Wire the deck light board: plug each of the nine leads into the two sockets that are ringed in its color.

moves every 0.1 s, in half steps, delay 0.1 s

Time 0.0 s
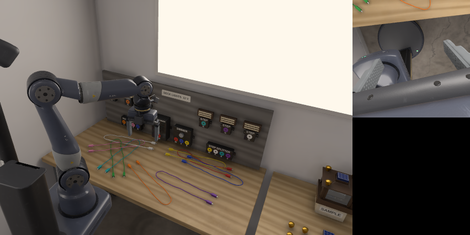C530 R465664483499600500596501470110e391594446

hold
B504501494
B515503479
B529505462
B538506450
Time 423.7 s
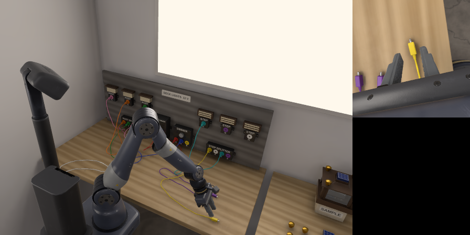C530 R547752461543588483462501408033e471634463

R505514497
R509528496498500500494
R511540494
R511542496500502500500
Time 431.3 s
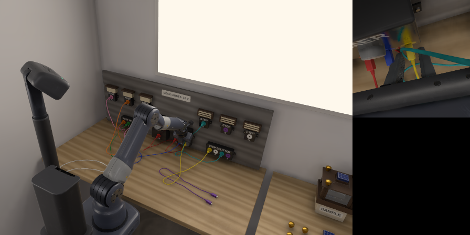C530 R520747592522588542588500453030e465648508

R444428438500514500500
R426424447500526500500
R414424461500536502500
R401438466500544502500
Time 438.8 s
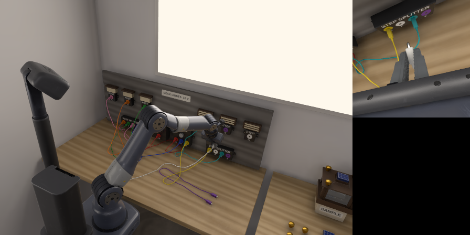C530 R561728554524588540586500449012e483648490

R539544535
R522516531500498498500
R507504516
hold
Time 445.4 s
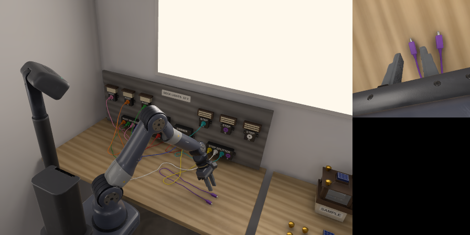C530 R552752501539588474445500416032e477642485

hold
R503514495500502500497
R508530492500502500494
R510540490
R508542490
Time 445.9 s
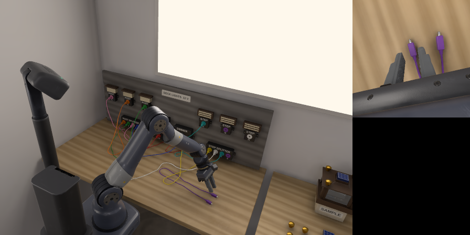C530 R553757500539588474444500417026e480645486

R506536493
R503526497
R500512500
hold
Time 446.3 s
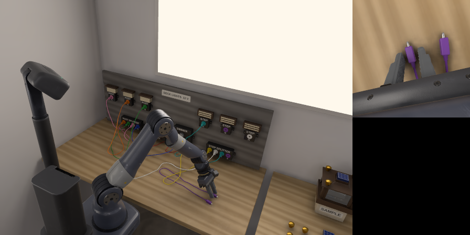C530 R554763499539588474445500417026e483648487

hold
R498504500500502502474
hold
hold
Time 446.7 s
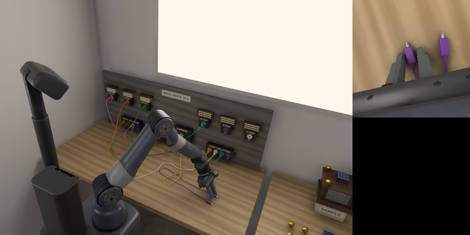C530 R554763498538588473444499417014e484648487

hold
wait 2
R502490502502498498500
R502468502502496498500
R510448512500484500500
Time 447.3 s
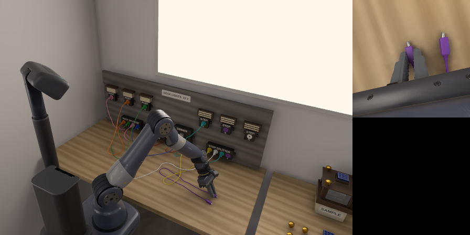C530 R554762499539588474445500417012e482646486

R523438534500466500500
R534444551500450500500
R538456558500438500500
R540470560498436500500
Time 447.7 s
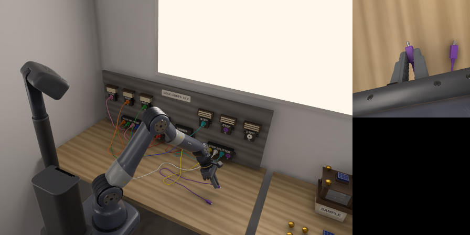C530 R560750507544589486471500404012e479643484

R541478564500434498500
R541484564500432498500
R540488562500432500500
R538490562500434500500
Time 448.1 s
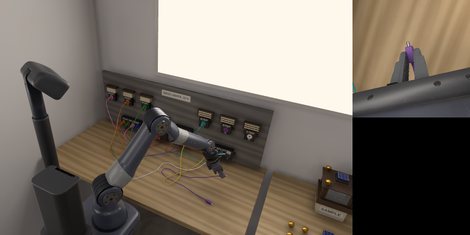C530 R569746521546588509520500402012e482646484

R537488564500434498500
R535486563500432498500
R534484561500432500500
R533484563500438500500
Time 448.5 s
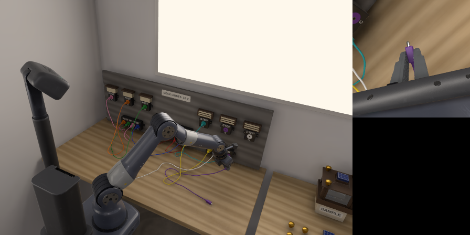C530 R577744535535588530565500424012e491654486

R535486565500444498500
R530492560500458498500
R523496546500480498500
R514498528500494498500
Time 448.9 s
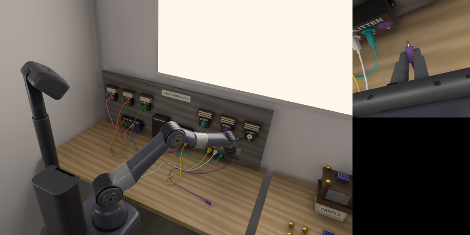C530 R585742549522588541588501452012e499667490

R506496511
R500496502500500500500
hold
R498498498
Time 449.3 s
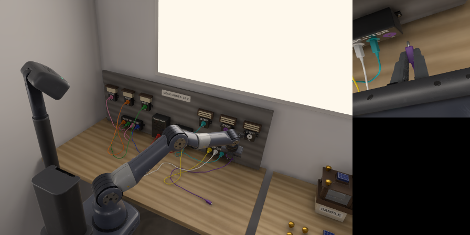C530 R586741551522588541588500453012e500669491

R491508504
R479522514
R470530524
R471532528
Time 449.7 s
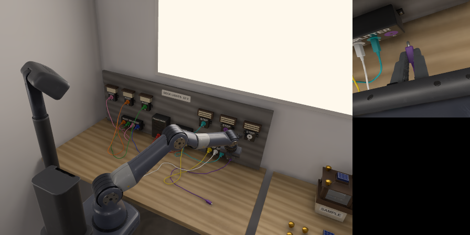C530 R583745554522588541588500453012e499668493

R479528530
R490518526
R501506523
R506500520
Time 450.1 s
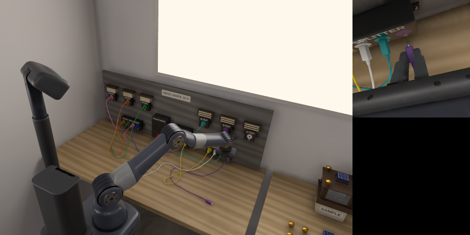C530 R580750560522588541588500453012e498671496

R506500518
R508498518
R508498518
R513498525
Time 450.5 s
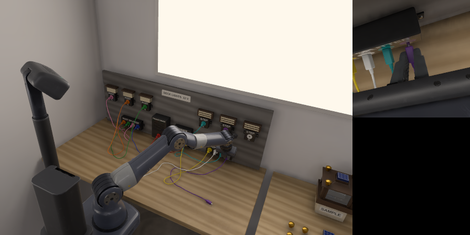C530 R582750563521589541588500453012e500675499

R512500521
hold
hold
R503498505
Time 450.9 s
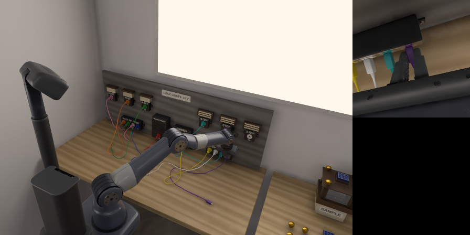C530 R582750565521589540588501453012e500678499

R499498496
R497498495
R497498495
hold
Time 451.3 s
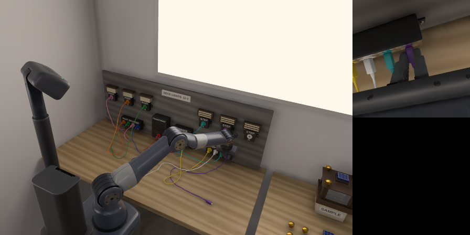C530 R582750565522588541588500453012e500675499

hold
R498498498500500500510
R499498496500500500509
hold
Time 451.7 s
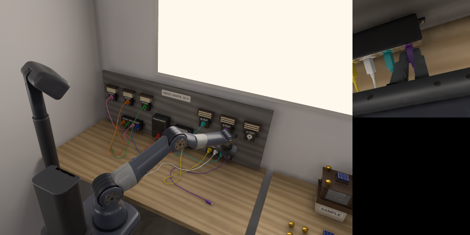C530 R582750564522588541588500453021e500675499

R498498498
R493486492500500500506
R486462479
R473442457500504500505
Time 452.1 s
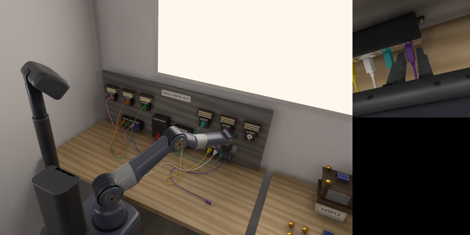C530 R582748563522588541588500453027e498671497

R454440439500512500500
R435442434500528500500
R419446441500548500500
R409450447500560500500
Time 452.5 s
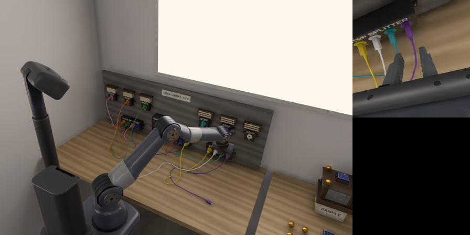C530 R571736550528588537580500439030e484649489

R406450451500564500500
R408452451500564502503
R410454453502562502500
R425462459500552500500
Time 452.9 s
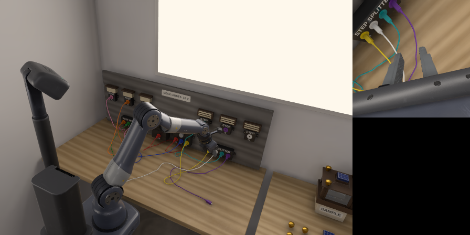C530 R550726539542588521543500410033e463634482

R443470469500540500500
R464482480500526502500
hold
R498498500
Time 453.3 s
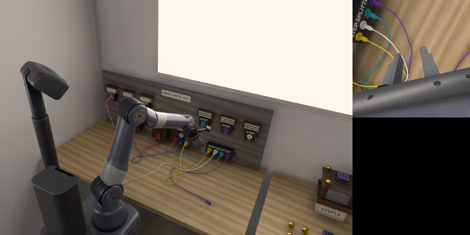C530 R540720533546588509519500402033e456630479

hold
hold
B500497500
B500487500
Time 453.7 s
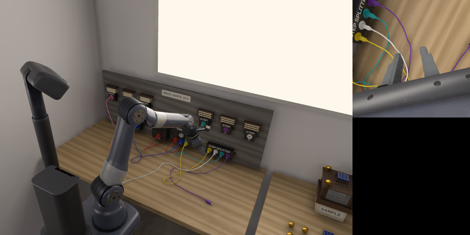C530 R540720534546588509519500402033e456630479

B500472500
B500458500
B500448500
B499443500
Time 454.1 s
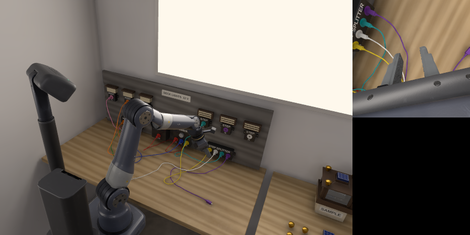C530 R552720527546588509519500402033e471630472

B499441500
B500443500
B500448500
B500458500
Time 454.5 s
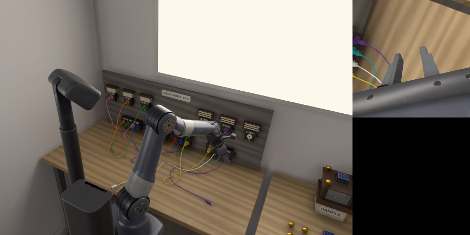C530 R575720515546588509519500402033e493630460

B500470500
B500483500
hold
hold
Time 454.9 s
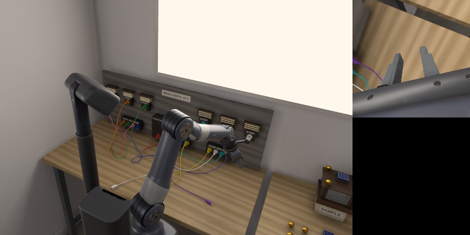C530 R585720510546588509519500402033e500630456

hold
hold
hold
R476518487500514500500
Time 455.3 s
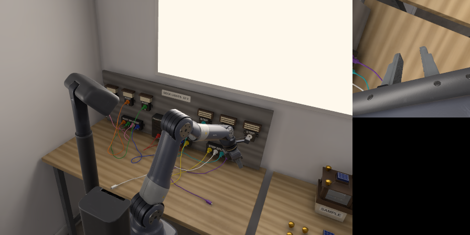C530 R584720510546588509519500402033e500630456

R450538475500532500500
R430554464500546500500
R417566457502554500500
R408574453502560500500
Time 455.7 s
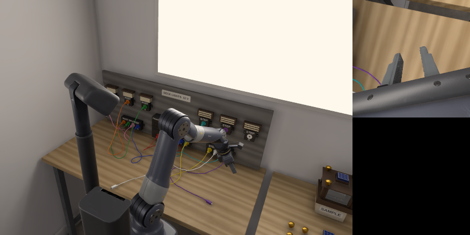C530 R573730504547588497493500400033e496630457

R406574453500560502500
R408572453500558502500
R415566457502556500500
R434552465502544500500
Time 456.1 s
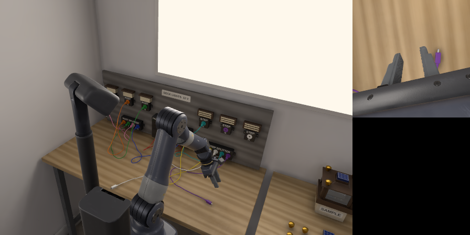C530 R553745494541588477451500413033e495631463

R452536475500532502500
R474518486500518502500
R493506496
hold
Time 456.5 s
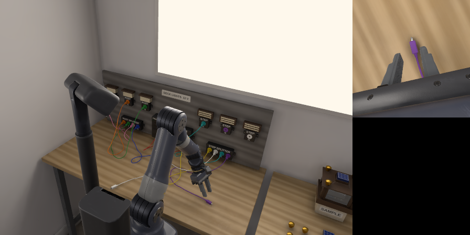C530 R544752489536588469434500424033e496632466

hold
R506514493500500500497
R511530488500500500493
R511540486
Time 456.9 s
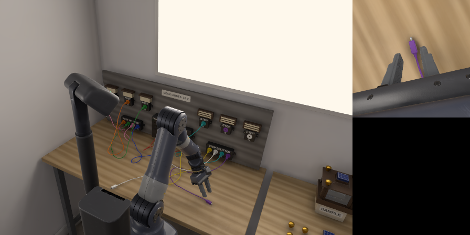C530 R545754489536588469435500424027e498634468

R509542488
R506536491
R503526495
R500514498
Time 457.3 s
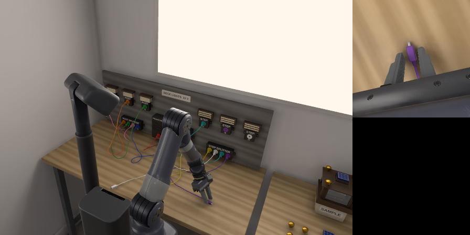C530 R546763487535588469435500424026e502637472

hold
hold
R500504498502500500474
hold
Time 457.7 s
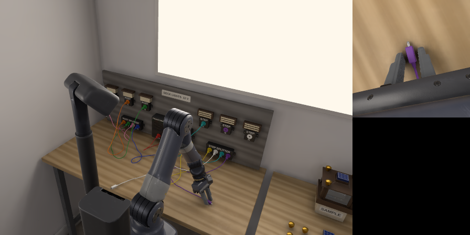C530 R546763486535588469434500425022e502637472

hold
hold
hold
hold
R503490503
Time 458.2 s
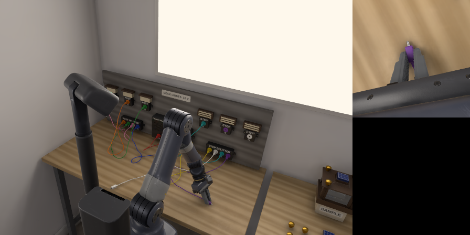C530 R546763486535588469434500425012e502637472

R505464505500496498500
R509438514500486500500
R519422535500470500500
R529420554500456500500
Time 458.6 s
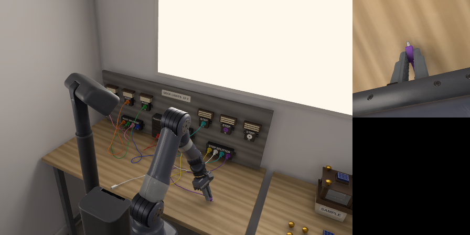C530 R548754489538588472441500420012e497632465

R534426569500446500500
R537430576500440498500
R538430578500436498500
R538430578500436500500
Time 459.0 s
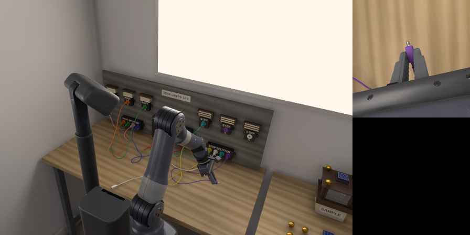C530 R555738504546588490478500402012e492629459

R536432578498438500500
R536432578500436498500
R534432577500436498500
R532430577500436498500
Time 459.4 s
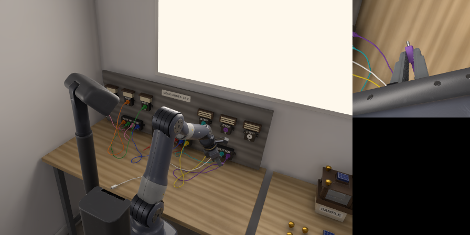C530 R563723522545588512526500403012e493629457

R532432577500436498500
R533432575500436500500
R531432574500438500500
R529438574500442498500
